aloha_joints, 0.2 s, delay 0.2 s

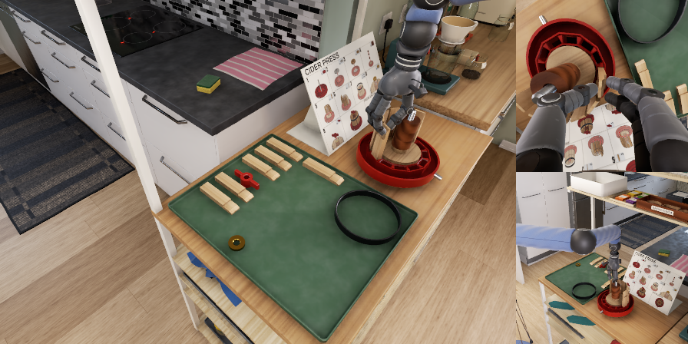R joints 99 55 -115 98 -70 5 58, 761 -427 174, 0 5 -100, 26 96 4, 12, tips 0 -18 176, 15 16 178, -15 16 178. Torso joints 898. Base. Camera 295 295 736, 61 -38 -69, -53 -85 -1
[1.733, 0.951, -2.005, 1.707, -1.228, 0.080, 1.012, 0.08, 0.000, -0.018, 0.176, 0.015, 0.016, 0.178, -0.015, 0.016, 0.178, 0.898, 0.000, 0.000, 0.000]

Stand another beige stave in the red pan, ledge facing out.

[1.778, 0.866, -2.017, 1.717, -1.242, 0.116, 0.715, 0.26, 0.000, -0.032, 0.176, 0.015, 0.030, 0.178, -0.015, 0.031, 0.178, 0.899, 0.000, 0.000, 0.000]
